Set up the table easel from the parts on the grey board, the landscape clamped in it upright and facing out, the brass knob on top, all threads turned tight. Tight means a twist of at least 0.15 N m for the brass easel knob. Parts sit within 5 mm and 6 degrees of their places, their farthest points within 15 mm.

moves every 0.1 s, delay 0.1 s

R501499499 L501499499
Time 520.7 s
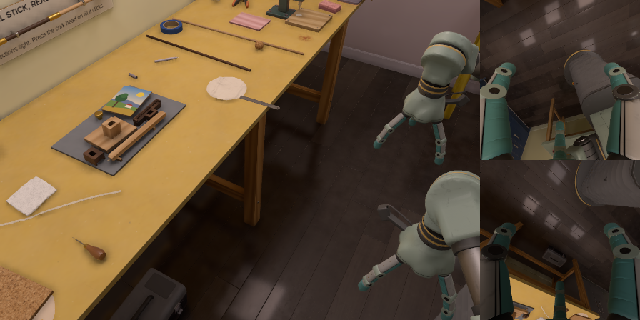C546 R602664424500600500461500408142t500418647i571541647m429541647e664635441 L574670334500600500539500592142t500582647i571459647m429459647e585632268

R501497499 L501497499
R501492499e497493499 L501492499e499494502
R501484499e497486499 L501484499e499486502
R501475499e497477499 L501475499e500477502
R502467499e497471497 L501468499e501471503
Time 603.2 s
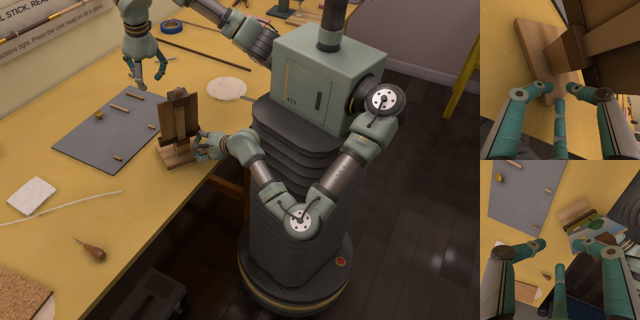C546 R428656478496600508587507452052t500465646i529517646m471517646e441609542 L463724481438557554457418538024t500520647i517490647m483490647e538708394

R441533519498449496500
R442534523497449496500
R443535527497451497500
R445536532497455498500e490529512
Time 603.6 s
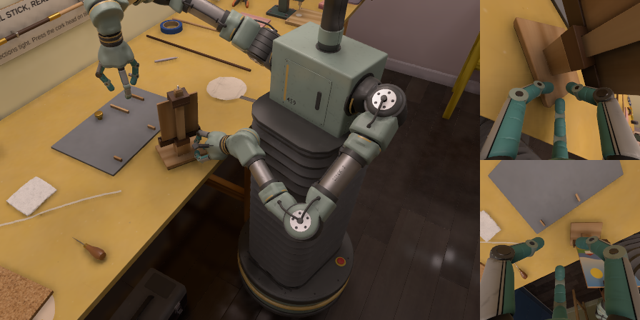C546 R409667483498600503600501503058t500463647i532518646m468518646e438616545 L463724481438557554457418538024t500520647i517490647m483490647e538708393

R447536536498460499500e491529512 Li502497501
R450536540498469499500e491531512
R453535544499478500500e492531512
R456535547
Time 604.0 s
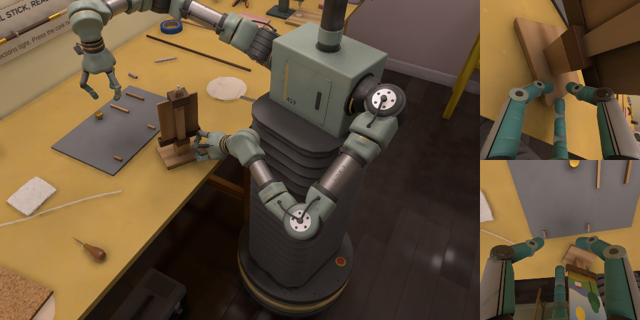C546 R392678494500600500591500542058t500463647i532518646m468518646e435624550 L463724481438557554457418538024t500520647i517490647m483490646e539708393

R459535550
R461535551
R463536552500499500500
R464538551
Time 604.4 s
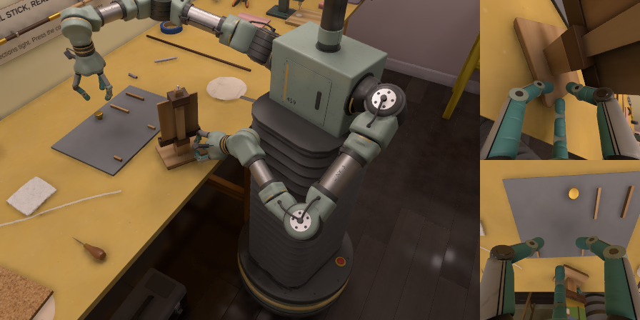C546 R378690509500600500587500549058t500463647i532518646m468518646e433633554 L463724481438557554457418538024t500520647i517490647m483490646e539708393

R466540549
R472542541
R479543531 Lm498496501
R488540519
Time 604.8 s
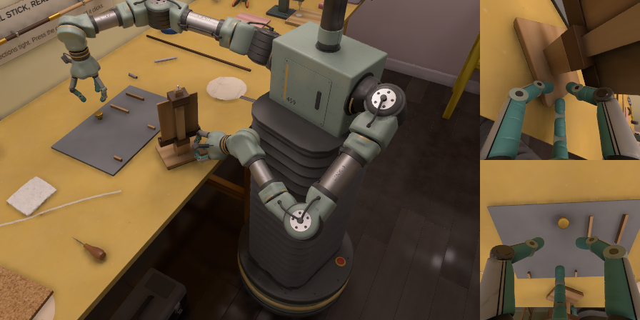C546 R368703524501600500587499549058t500463647i532518646m468518646e432640554 L463724481438557554457418538024t500520647i517490647m483490646e539708393

R495534510
R499522504
hold
hold
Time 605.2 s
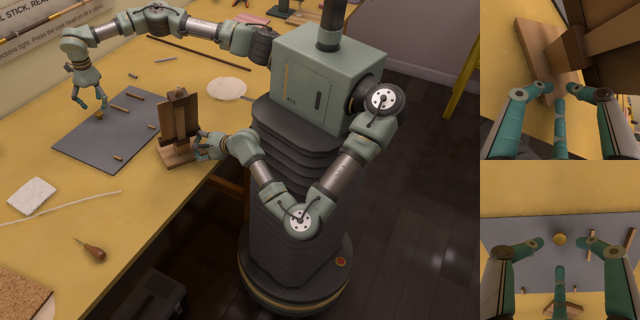C546 R365713527501600500587499549058t500463647i532518646m468518646e431646553 L463724481438557554457418538024t500520647i517490647m483490646e539708393

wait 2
Lm499495502
R502501500t500504500i497498500m503498500
R502511500t500505500i496498500m504498500
R502521500t500505500
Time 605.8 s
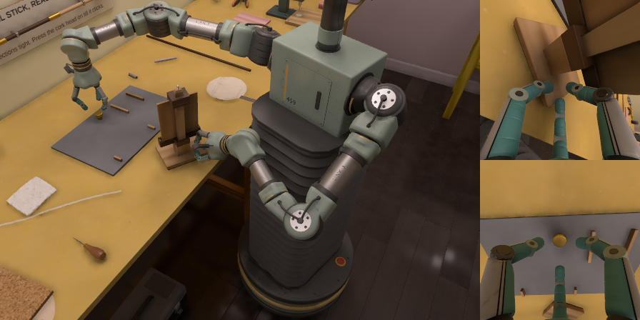C546 R365714527500600500587500549057t500464647i532518646m468518646e431646553 L463724481438557554457418538024t500520647i517490647m483490647e539708393

R501526500t500505500i496498500m504498500
R501524500t500505500i496498500m504498500 Lm498495501
R501518500t500505500i496498500m504498500
R502512500t500505500i496498500m504498500
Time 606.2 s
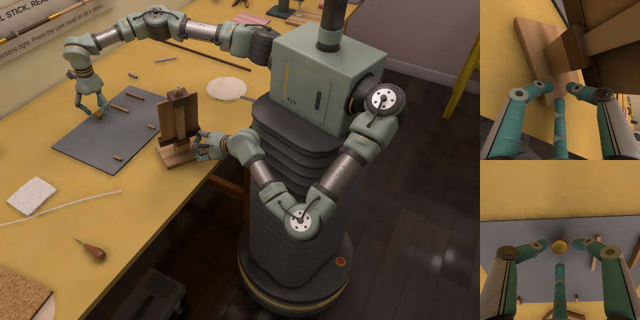C546 R365721527500600500587500549045t500471647i527515646m473516646e430650552 L463724481438557554457418538024t500520647i518490647m483490647e539708393

R502506500500500501500t500505500i496498500m504498500
Rt500505500i496498500m504498500
Rt500505500i496498500m504498500
Rt500505500i496498500m504498500
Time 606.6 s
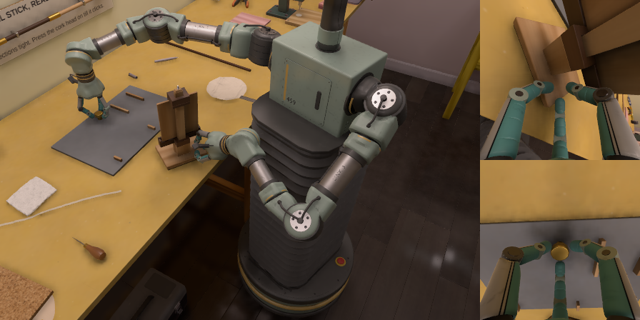C546 R365724527500600500587500549034t500477647i522513646m478513646e430651552 L463724481438557554457418538024t500520647i517490647m483490647e539708393

Rt500505500i496498500m504498500
Rt500500499i499499500m504497500 Li501496501m498495501
Rt500501500m500499500
Rt500513494i485490492m514491492
Rt500525487i472484482m527485482
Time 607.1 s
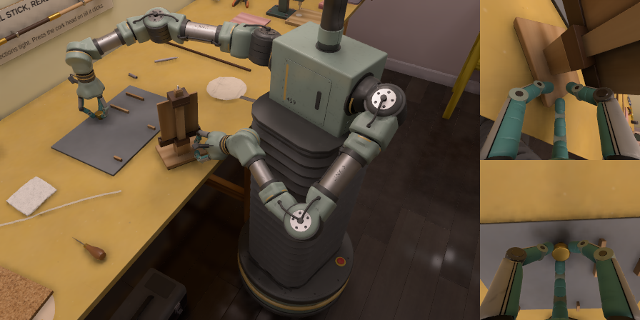C546 R365724527500600500587500549028t500479647i520512647m481511647e430651553 L463724481438557554457418538024t500520647i517490647m483490646e539708393

Ri472484482m527485482 Lm498495502
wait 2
Ri473483482
hold
R503497500 Li501497501
hold
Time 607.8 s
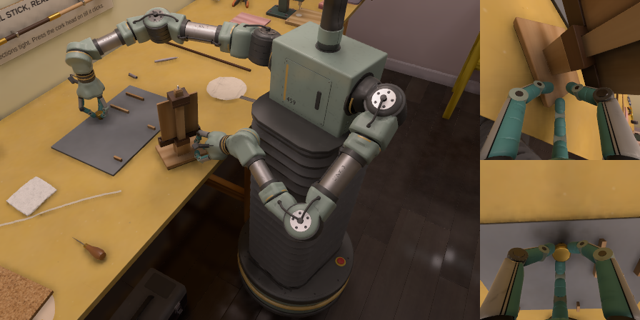C546 R365725527500600500587500549023t500483646i518511646m483510645e430651553 L463724481438557554457418538024t500520647i517490647m483490647e539708393

hold
hold
R502491500 Lm497495501
R502483500
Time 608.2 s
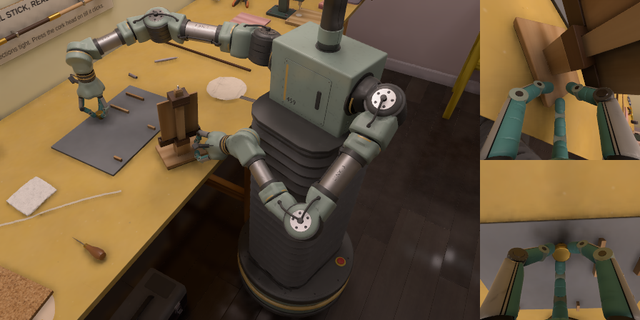C546 R365724527500600500587500549023t500483646i518511646m483510645e430651553 L463724481438557554457418538024t500520647i517490647m483490647e539708393

R502470500
R502462500
R502467500
Rt500524486i469482478m529483480
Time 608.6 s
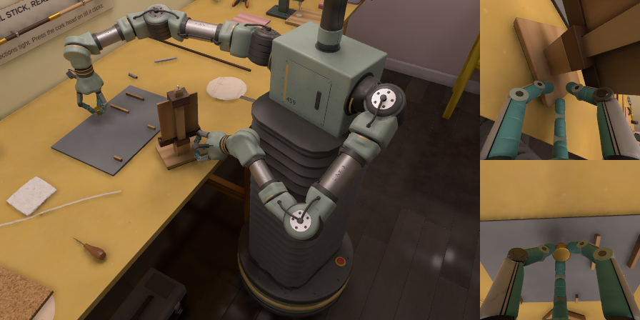C546 R365718527500600500587500549023t500483646i519511646m483510645e431648554 L463724481438557554457418538024t500520647i517490647m482490646e539708393

Rt500527483i466480474m532482476
Rt500529481i463479470m535480472
hold
hold
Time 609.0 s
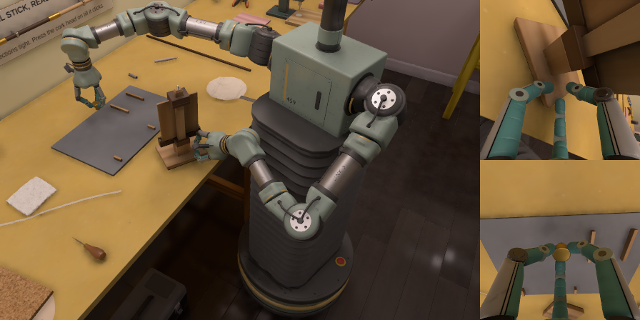C546 R365713527500600500587500549023t500483645i518511646m483510645e431646554 L463724481438557554457418538024t500520647i517490647m482490646e539708393

R506489497500497500500 Lm498495502
R512480494500493500500
R523469486501485500500
R534463479501476500500
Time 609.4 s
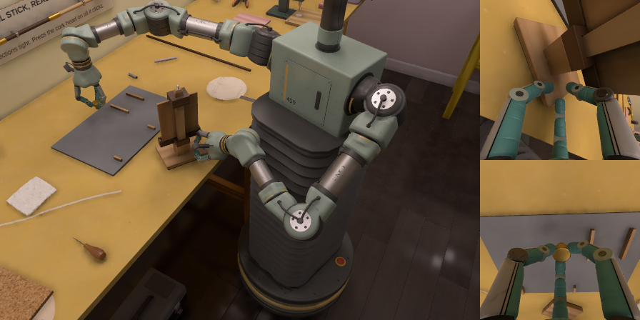C546 R366711526500600500586500551022t500484645i518511646m483510645e431645555 L463724481438557554457418538024t500520647i517490647m483490647e539708393

R543459473502466501500
R548457470502459501500
R550457469502454500500
R550458469502451500500 Li502497501
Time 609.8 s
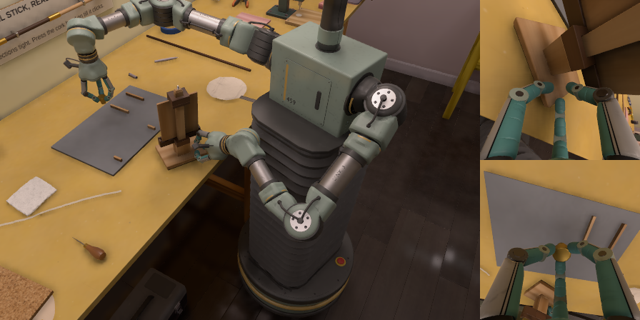C546 R377700519499600501566500575022t500484645i518511646m483510645e434640561 L463724481438557554457418538024t500520647i517490647m483490647e539708393

R548460470503450499500 Lm498495501
R546461471503449499500
R545463473503449499500
R544464474503449499500e501484492
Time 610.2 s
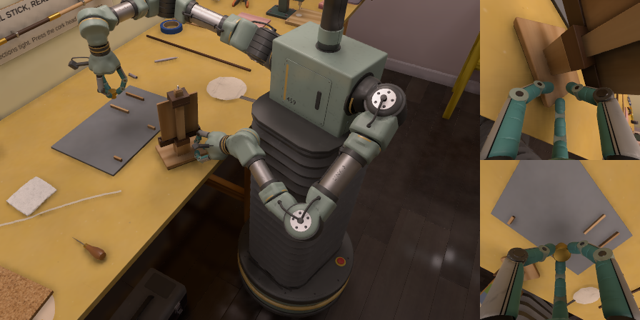C546 R391688510497600503519497598022t500484645i518511646m483510645e437634563 L463724481438557554457418538024t500520647i517490647m483490647e539708393

R542465474504449499500 Li502496501
R541466474504448498500
R540467474504448498500
R541467474504448498500
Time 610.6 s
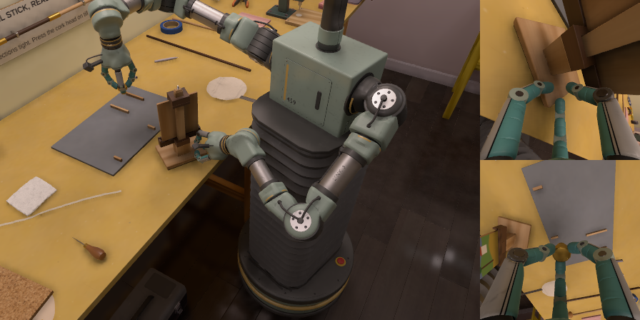C546 R404677502496600505465494594022t500484645i518511646m483510645e438628561 L463724481438557554457418538024t500520647i517490647m483490647e539708393

R541467475504449497500
R541466475504449497500
R541466474505449497500
R542465474505449497500
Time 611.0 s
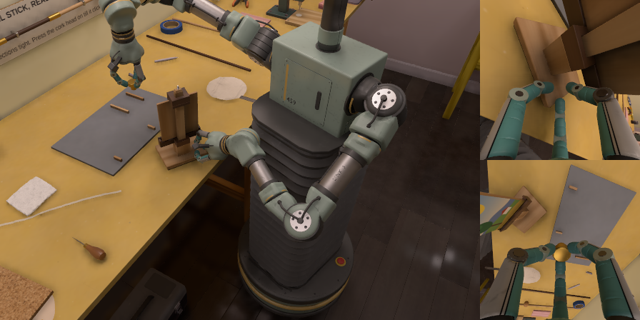C546 R416667494495600507421492561022t500484645i518511646m483510645e439620556 L463724481438557554457418538024t500520647i517490647m483490647e539708393

R543464473505449497500
R544464472505449496500
R547463471505449496500t501528482i463478469m535481472
R549462470505449496500
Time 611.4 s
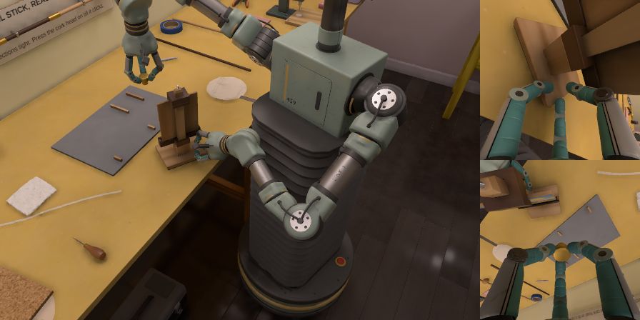C546 R429657486493599509401492510022t500484645i518511646m483510645e442610549 L463724481438557554457418538024t500520647i517490647m483490647e539708393

R552460468505450496500
R553462467505453496500
R550472469505459496500
R544486474504466496500
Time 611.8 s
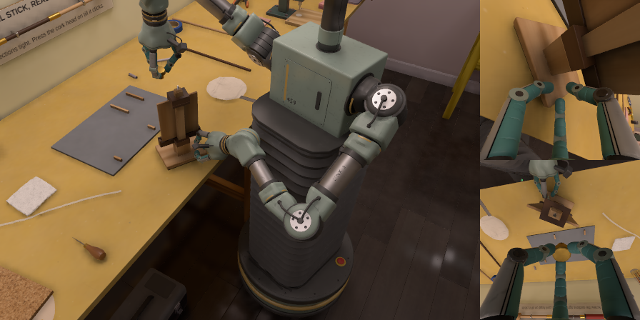C546 R444645476492599511409497458022t500484645i518511646m484511645e447598539 L463724481438557554457418538024t500520647i517490647m483490647e539708393

R529503484503476497500
R516514493502484498500
R506514499
R502509501
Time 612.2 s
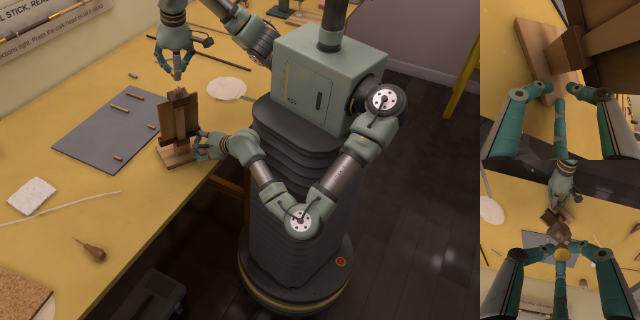C546 R454644470491599512427502432022t500484645i518511646m484511645e450595531 L463724481438557554457418537024t500520647i517490647m483490647e538708394

hold
Rt501528483
hold
hold
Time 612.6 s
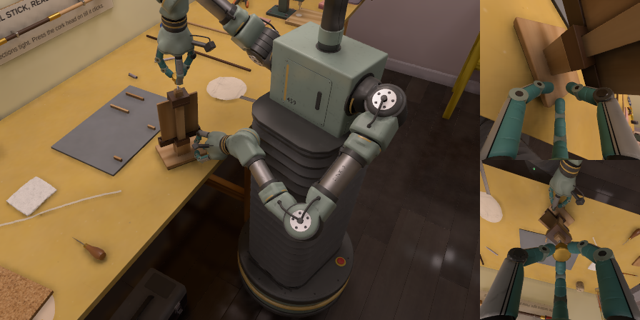C546 R454646470492599512429503430022t500484645i518511646m484511645e448596531 L463724481438557554457418538024t500520647i517490647m483490647e538708394

hold
hold
R501499500
Lm498495502
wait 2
R502502502
R502505504
R502506504
R502507503
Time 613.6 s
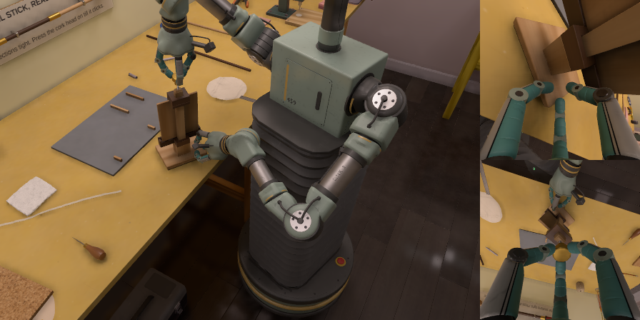C546 R454647470492599512429503430022t500484645i518511646m484511645e448597532 L463724481438557554457418538024t500520647i517490647m483490647e538708394

R502506502
R501507501 Lm498495501
R501506501t501527483i463478468
R501505501
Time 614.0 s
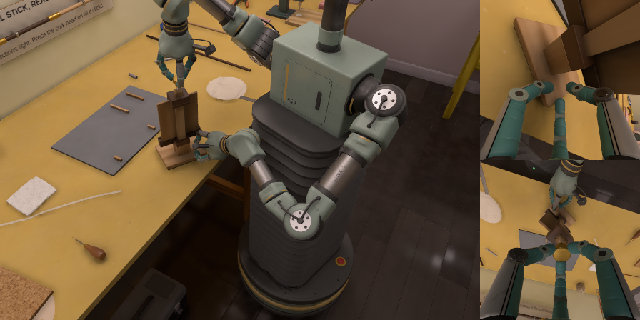C546 R454650471492599512429503430022t500484645i518511646m484511645e447598533 L463724481438557554457418538024t500520647i517490647m483490647e538708394

R501503501
hold
hold
R502499500498523503500t501525485i465480472m532482475
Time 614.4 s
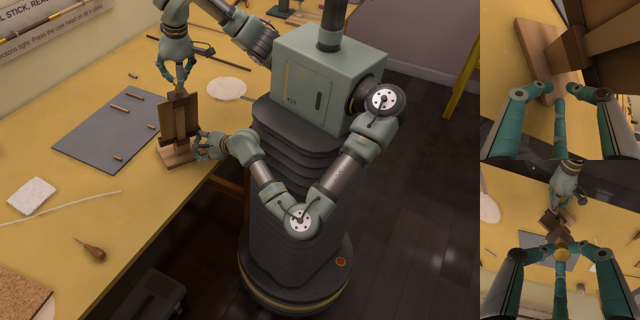C546 R454651471492599512429503430022t500484645i518511645m484511645e446599533 L463724481438557554457418538024t500520647i517490647m483490647e538708394

R502499500496546506500t501520490i471483480m526485483
R502499500495566508500t501515493i476486485m522488487
R502499500494574509500t501513495i479488488m518490490
R502500500494577510500t501511495i481490489m515492492
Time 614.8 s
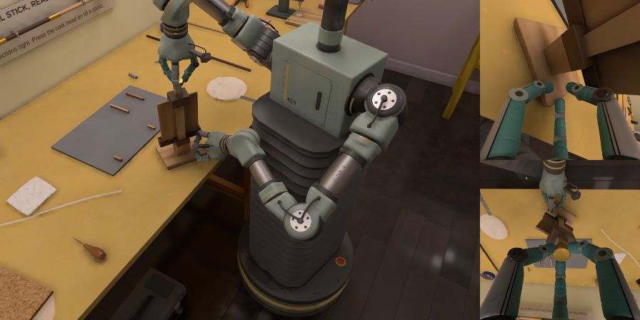C546 R454651471492599512409497459023t500483646i518511646m483511645e446600533 L463724481438557554457418538024t500520647i517490647m483490647e538708394

R502500501494578510500t501510496i482491491m513493494
R501500501494579510500t501509496i484492492m511494495
R501499501493579510500t501508496
R501500501493579510500t501508497i485493493m510494495
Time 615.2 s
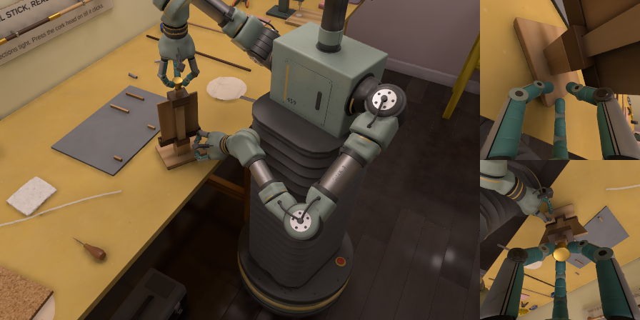C546 R454651471492599513409488539024t500482646i519511646m483511646e445601532 L463724481438557554457418538024t500520647i517490647m483490647e538708394

R502500501493579510500t501508497i486493493e498503498
R502500501494579510500t501508497m509495496
R502499501494579510500t501508497i486494494
R502499501494579510500t501508497m508495496
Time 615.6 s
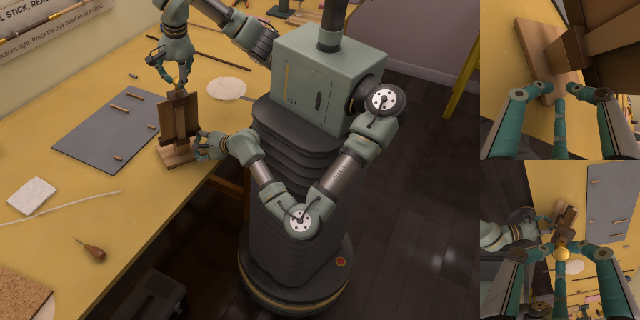C546 R454651471492599512470486594024t500482646i519511646m483511646e444602532 L463724481438557554457418537024t500520647i517490646m483490647e538708394

R502500501494579510500t501508497
R502500501494579510500t501508497
R502500501494579510500t501508497
R503500501494579510500t501508497i487495494
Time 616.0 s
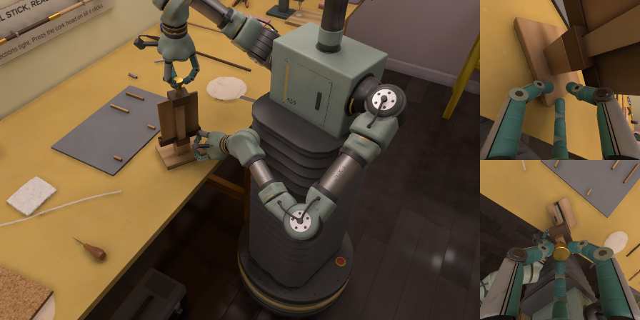C546 R454651471492599512551494586024t500481647i519511646m483510646e443603532 L463724481438557554457418537024t500520647i517490646m483490647e538708394

R503500501493579510500
R503500501493579509500
R502500501493579509500t501508497i486494494
R502500501494579509500
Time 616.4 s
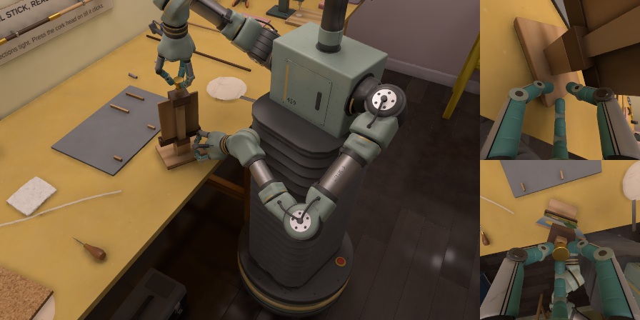C546 R454651471491599512598506520025t500481647i519511646m482510646e441605531 L463724481438557554457418538024t500520647i517490646m483490647e538708394

R502500501494579509500
R503500500494579509500
R503500500494579510500
R503500500494579510500
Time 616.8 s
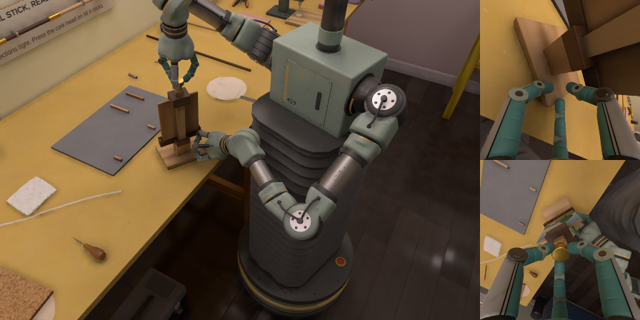C546 R454651471492599512579514440025t500481647i518511646m481510646e440608530 L463724481438557554457418538024t500520647i517490646m483490647e538708394

R502500500494579510500 Li502496502
R503499500493579510500t501508497i489492494m510497496
R503499501493575509500
R502499501495556507500
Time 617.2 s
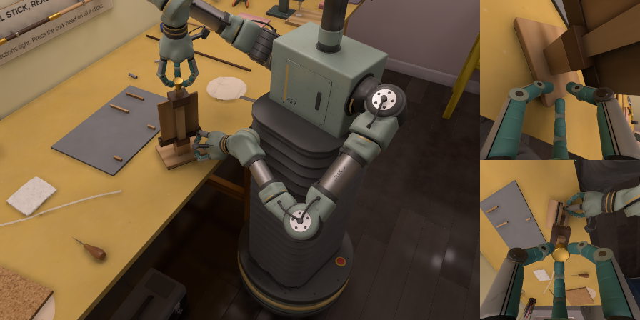C546 R454651471491599513507513401025t500482647i517512646m481510646e438610528 L463724481438557554457418538024t500520647i517490647m483490647e538708394

hold
R502499500
Lm499495501
hold
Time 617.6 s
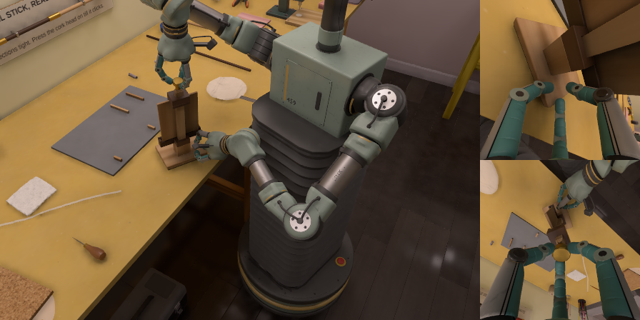C546 R454651472491599512460508409025t500482646i518512646m482511646e437612527 L463724481438557554457418538024t500520647i517490647m482490647e538708394

hold
Rt501505498i492494496m508497497
R502499500500497499500t500502499i497498499m503499499 Li502496501
R502499500501488498500t500499500i501500500m499500500
R502500500502475497500t500498500i502501500m498501500
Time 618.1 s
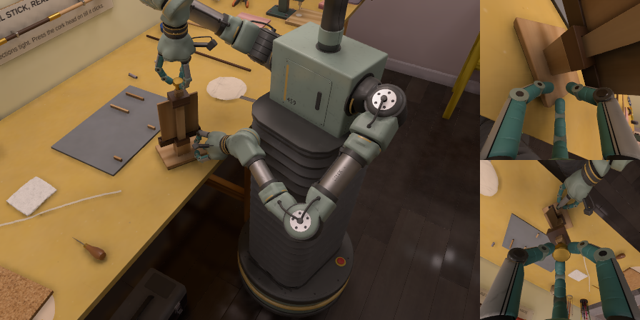C546 R454651471492599513459508409025t500482646i519512646m481511646e437613527 L463724481438557554457418538024t500520647i517490647m482490647e538708394

R502500500504457495500t500497500i503501500m497502500
R502499500505441493500t500496500i503502500m497503500
R502499500506430491500i502501500
R502498500506425490500i499500500
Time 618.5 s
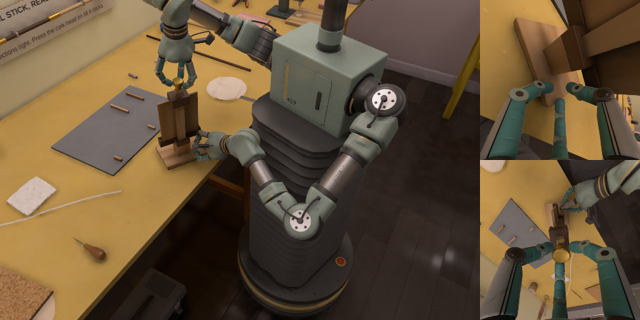C546 R454652472492599513495512401032t500479647i521513646m478513646e438611528 L463724481438557554457418538024t500520647i517490647m483490647e538708394

R501499500506423490500t500496500i500499500m501500500 Li503496501
R501498500506422490500m501499500
R501499500506422490500i501500500
R502499500506422491500
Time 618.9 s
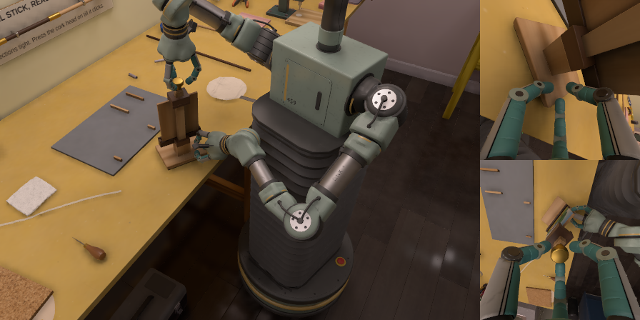C546 R454652472492599513569514429036t500474647i522513646m477513646e439608530 L463724481438557554457418538024t500520647i517490647m483490647e538708394

R502499500506422491500 Li502496501
R502499500506422491500m499500500
R502498500507422490500
R501499500507422490500
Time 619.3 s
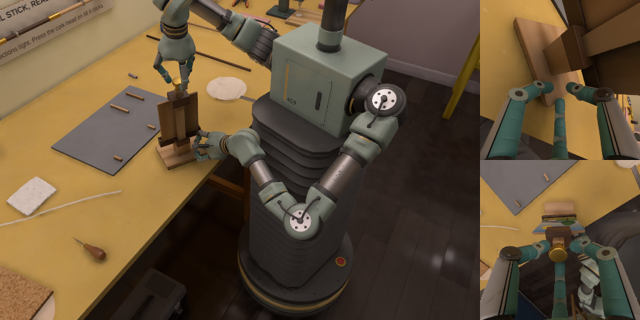C546 R454652472492599512600508504036t500473647i522513646m478513646e441606531 L463724481438557554457418538024t500520647i517490647m483490647e538708394

R502498500507422490500
R501499500506422490500
R502498500506422490500
R502499500506422490500
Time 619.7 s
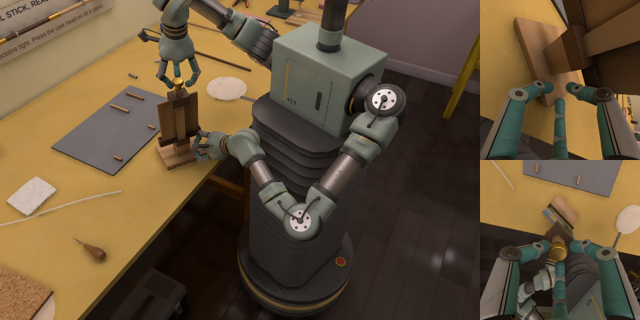C546 R454652472492599513565495576037t500473647i522513646m477513646e442604531 L463724481438557554457418538024t500520647i517490646m483490646e538708394

R502499500506422491500
R501499500506422491500
R501499500506422490500
R501498500506422490500
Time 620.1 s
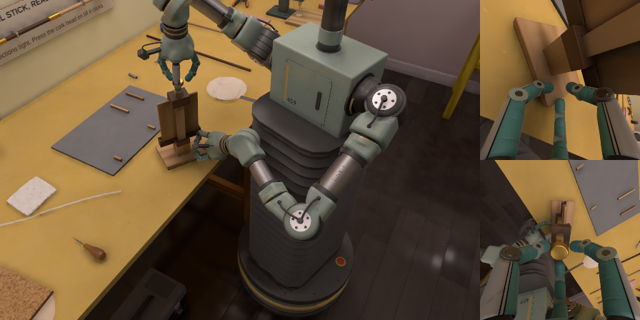C546 R454652472492599512487486598037t500473647i522513646m477513646e444602532 L463724481438557554457418538024t500520647i517490646m483490646e538708394

R502499500507423490500
R502499500507422491500
R502499499506422491500
R502498500506422490500 Lm499496502
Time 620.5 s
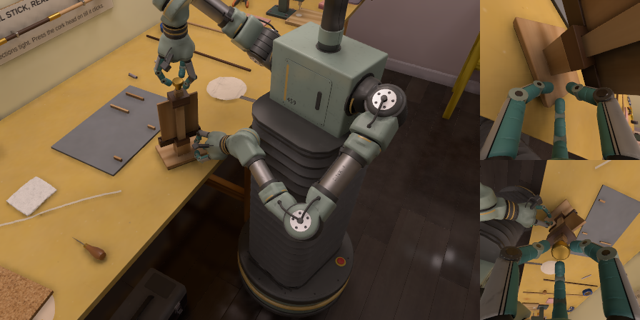C546 R454652472492599513418486555037t500473647i522513646m477513646e444601532 L463724481438557554457418538024t500520647i518490646m483490646e538708394

R501498500506422490500
R501499500507422490500
R501499500507422490500
R502499500506426491500
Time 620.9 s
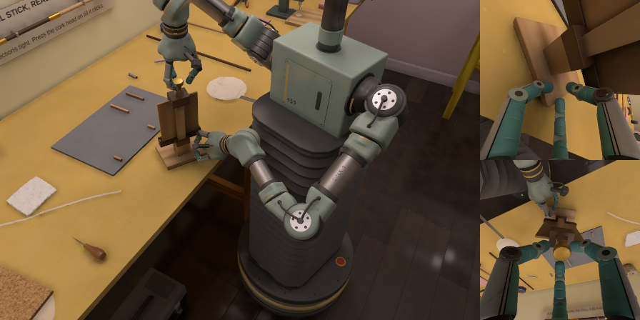C546 R454651472492599512403495476037t500473647i522514646m477513646e445600533 L463724481438557554457418538024t500520647i518490647m483490647e538708394

R502499500504445493500 Lm498495501
Li501497501
hold
R501499500501495500500
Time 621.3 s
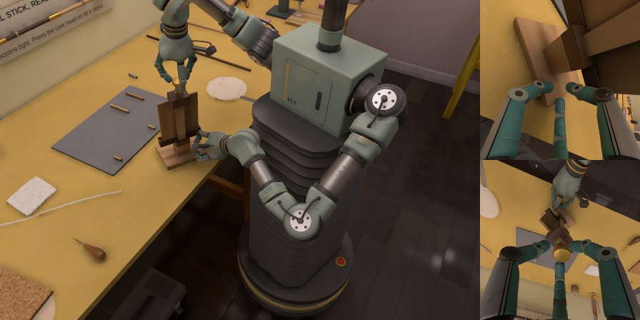C546 R454652472492599512437504422037t500473647i522514646m477513646e446600533 L463724481438557554457418538024t500520647i518490647m483490647e538708394

Lm498495501
hold
hold
R502498500
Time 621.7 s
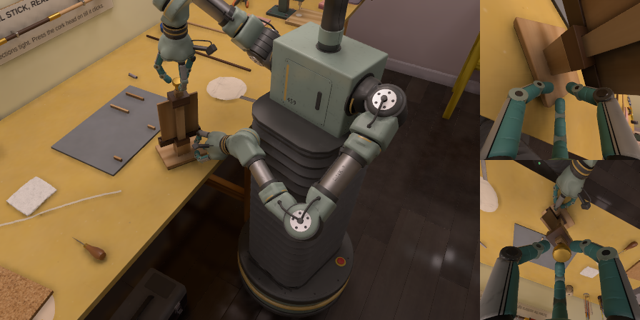C546 R454652472492599513441505420037t500473647i522514646m477513646e446600533 L463724481438557554457418538024t500520647i517490646m483490647e538708394

Rt500504500i498498500m503499500 Lm498495501
Rt500505500i497497500m504498500
R502499500500501500500t500505500
R502499500500502500500t500505500i497498500m504498500
Rt500505500i501500500m500500501
R502499500500502500500t500505500m499500500
